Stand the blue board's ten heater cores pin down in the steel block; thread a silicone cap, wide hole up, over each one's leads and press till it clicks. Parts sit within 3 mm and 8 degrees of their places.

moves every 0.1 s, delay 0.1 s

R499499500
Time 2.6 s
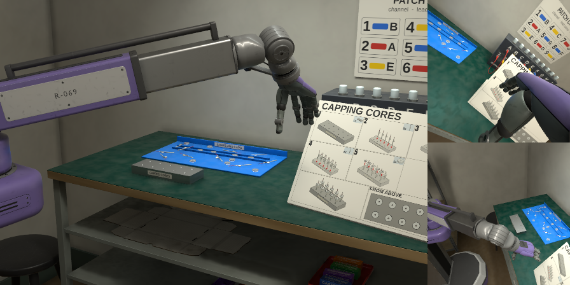C515 R546575574500600500559500581093t515490622i521603619m504605623r487605619l472601598e509530545

Rm500499500
Ri498500500m500485501r500493502l500498501
Ri496500500m500461494r500464501l501481507
Ri495500500m501442477r501442485l504457503
Rm502448466r503438464l509439482
Rm502469470r504460461l509450468
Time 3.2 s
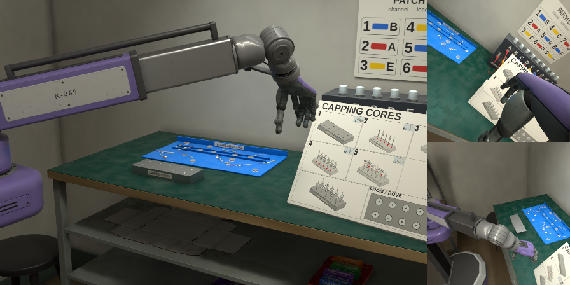C515 R546575574500600500559500581071t515490622i517603619m505549605r488549608l475560603e509530545

Ri499500500m501488483r503483471
Rm501496493r501495487l503492483
Rr500498494
R497501503t500504500i500497501r500499497l501499497
R493503509501501500500t500508500i500494502l501500498
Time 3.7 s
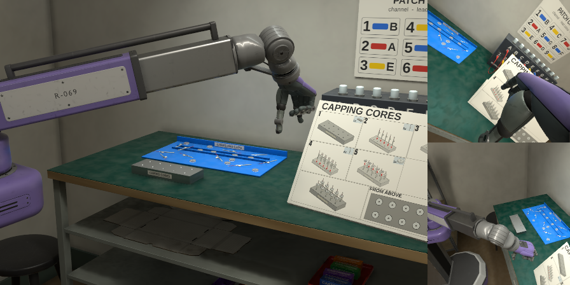C515 R546575574500600500559500581064t515491622i516603619m506536587r491531579l481532572e508530545

R485507520501503501500t500510500i499491503
R475512532502504501500t500511500i499490503
R468515541502505501500t500510496i499489497
R465517546503506502500t500512489i500489491
R463518548503506502500t500510487i501489485
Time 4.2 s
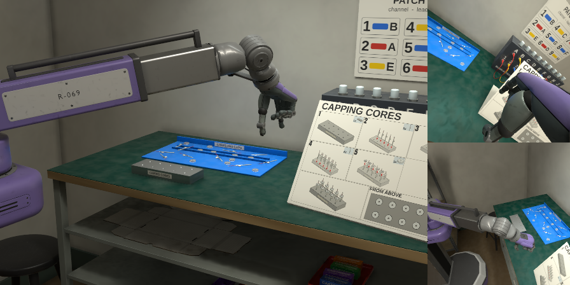C515 R533582592498600503565499576039t515508618i515587619m506536587r491531578l481532570e495537559

R462519549503506502500t501509488i502490486
R462519550503507501500t501508492i502490491
R463519549504507501500t501509495i501490497
R463519549504506502500t501510497i501491499
R463518548503506502500t501511498i500495500
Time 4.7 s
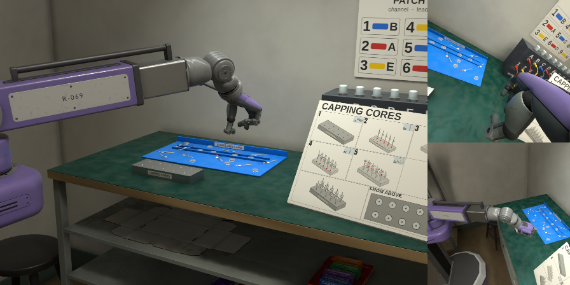C515 R513593619496599509574497567017t517522605i517571605m506536587r491531578l481532570e476546580

R463519549503506502500t501504499i501495500
R463518548504506502500i500496500
R463519549504506502500t500499500
R463518548503506502500t500502500
R463518548503506502500t500501500
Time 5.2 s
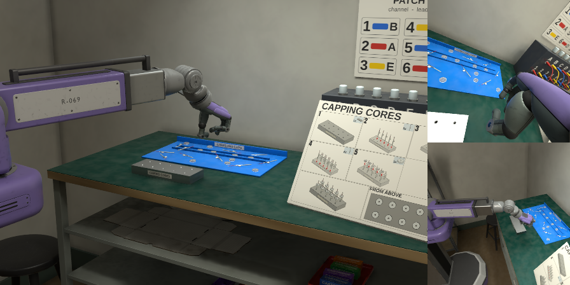C515 R494604646494599515581496558009t517527604i518566605m507536587r491531578l481532570e458556602

R463518549503506501500t500503499i501496498m500500498r500500498l501500499
R463519548503506502500t500501500i500500499m500501500r500500499l501500500
R463518548504506502500t500502499i500498499
R463518548504507502500t500501501i500502501m500500501
R463518549503507502500t500501500
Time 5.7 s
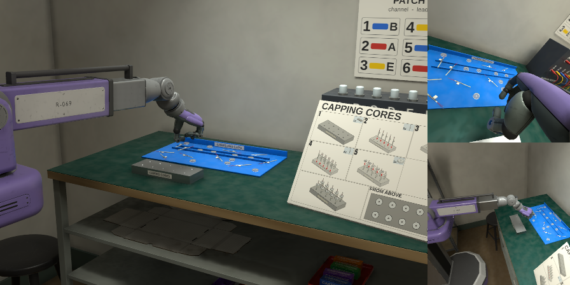C515 R474614674493597521588496547006t517530604i518564604m507537587r491531578l482532570e441565625

R465518547503506502500
R466517545504505502500
R472515536503505502500
R479512527502504501500
R488510515
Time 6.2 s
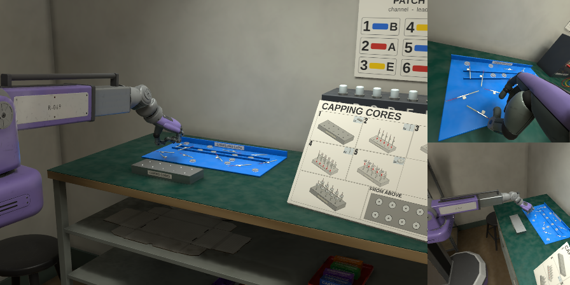C515 R458623696493596526592496538006t517530604i518566605m507536587r491531578l482532570e428574646

R495510505
R499507500
hold
hold
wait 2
R501498498
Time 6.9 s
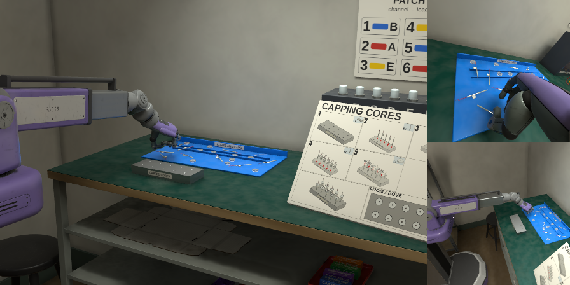C515 R457626698493596527592496538006t517530604i518566605m507536587r491531578l482532570e426577647

R501497498
R501497498
hold
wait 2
R499499498
R498500498501500501500
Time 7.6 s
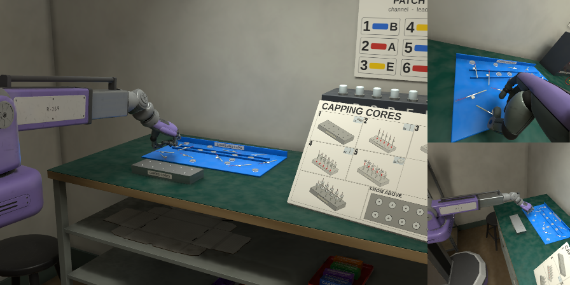C515 R457626697493596527592496538006t517530604i518566605m507536587r491531578l482532570e427576647

R498505498
R499510499
R500513499
R500513499
hold
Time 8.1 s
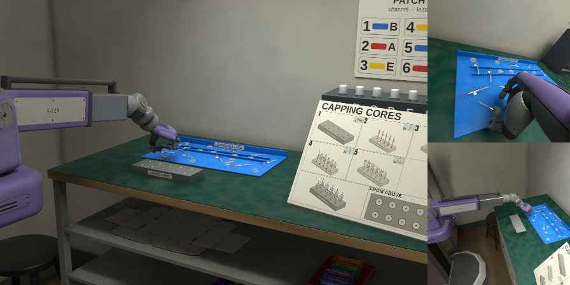C515 R456631697492596527592497538006t517530604i518566605m507536587r491531578l482532570e426581647

R500501499
hold
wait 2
R501500499
R501502499
R501504499
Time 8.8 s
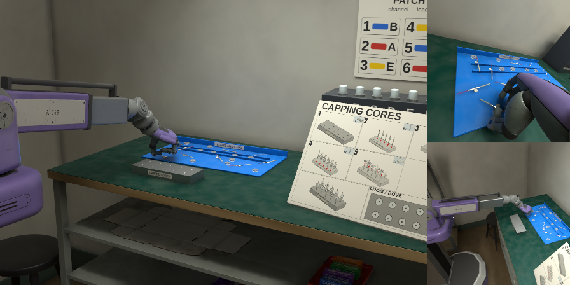C515 R456633697492596527592497538006t517530604i518566605m507536587r491531578l482532570e426582647

R500504499
R500504499
R500504499
hold
R500499499
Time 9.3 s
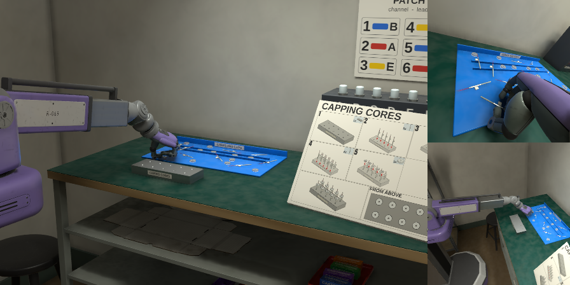C515 R456635697492596527592497538006t517530604i518566605m507536587r491531578l482532570e427584647

hold
Rt500499501
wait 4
Rt500503500i500496499
Rt500505500i500495499
hold
R501499498i501495499
Ri501496499
Rt500501500i501496499
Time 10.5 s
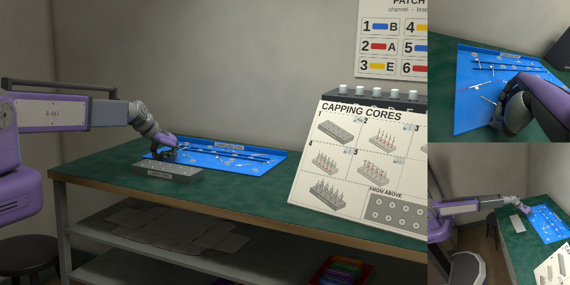C515 R456635697492596527592497538000t518535604i519560604m507536587r491531578l482532570e427584647

Rt500502500i501496499
Rt500503500i500496499
Ri499500500
Rt500502499i500498499m500500498r500500499l501500499
Rt500502498m500498496r500499496l501499496
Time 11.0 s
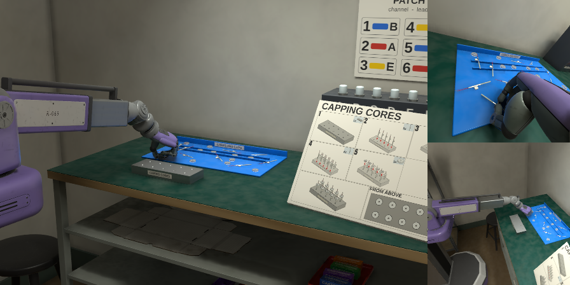C515 R456635697492596527592497538000t518537604i519557604m507536587r491531578l482532570e427584647

Rt500503498i501496498m500498496l502499496
R500499499499500499500m500498496r500499496l502499496
R500498499m500498496r500499496l501500496
Rm500498496r500499496l501500497
R500497499m500499496r500499496l501500497
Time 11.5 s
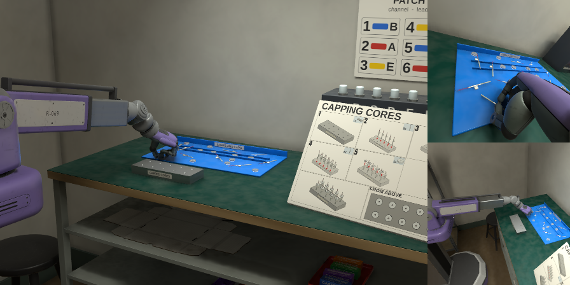C515 R456635697493596526592496538000t518537604i519557604m507533580r492530572l483531563e426584647

R500496499r500499496
R500495499
R500495499m500500498r500500497
R500494499
R500495499
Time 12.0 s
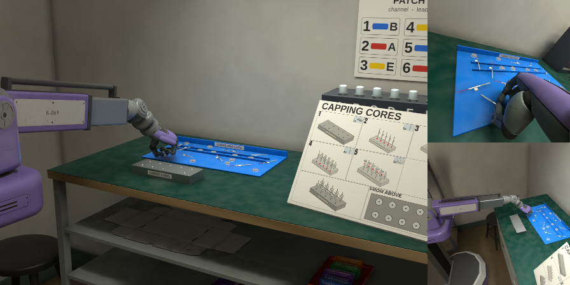C515 R456633697493596526592496538000t518537604i519557604m507533577r492529569l483531561e426582647

hold
hold
R501498499
R501496498
R501494497
R502493493
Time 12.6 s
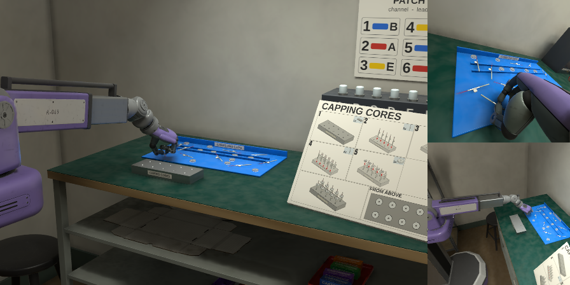C515 R456631697493596526592496538000t518537604i519557604m507533576r492529569l483531561e426581647

R504493488
R508492479
R511490471499500499500
R512489466494498496500
R513488464489497493500
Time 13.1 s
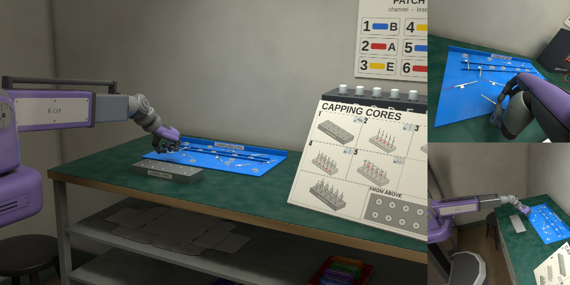C515 R461627685495597523592495539000t518537604i519557604m507533576r492529569l483531561e429577637

R513488465482495488500
R513488464476493484500
R513488465473492482500
R513488465471492481500
R513488465471492480500
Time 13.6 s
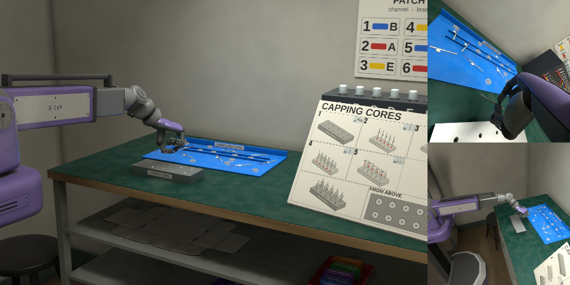C515 R468621665522596482584491554000t518537604i519557604m507533576r492529569l483531561e426572633

R512488465471492480500
R512488465470492480500
R513489465470492481500
R512490467472492481500
R511491470475492483500
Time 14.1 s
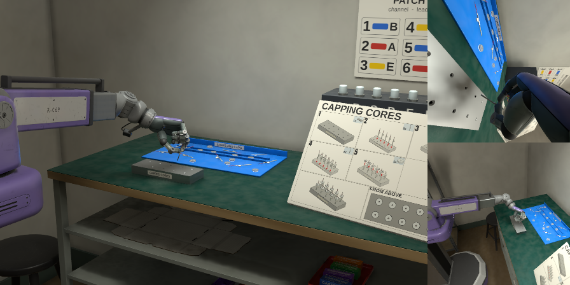C515 R476614645556562445572496569000t518537604i519557604m507533576r492529569l483531561e420577628

R508495476480494487500
R506499483486497491500
R503505491493498495500
R501509497498499498500
hold
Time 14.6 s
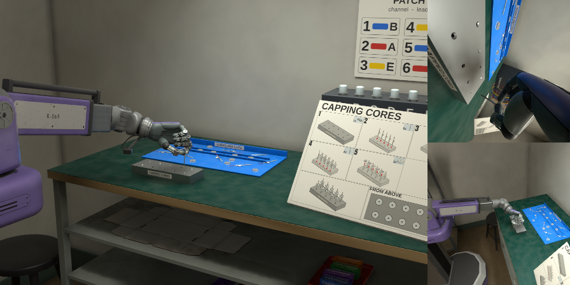C515 R479614637567540438567502574000t518537604i519557604m507533576r492529569l483531561e418584624

R500502500
hold
hold
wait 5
R501502499499500500500
R501504499497500499500
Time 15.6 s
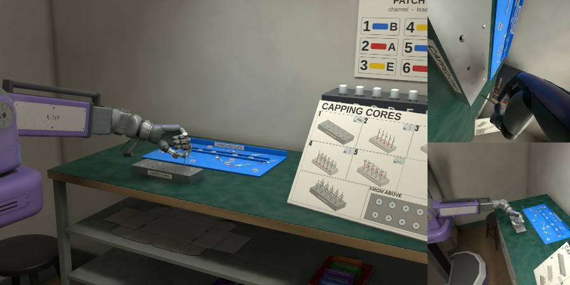C515 R479615637567540438567502574000t518537604i519557604m507533576r492529569l483531561e418585625

R501504498497500498500
R501504498497500499500
R501504498
R501503499
R501502499
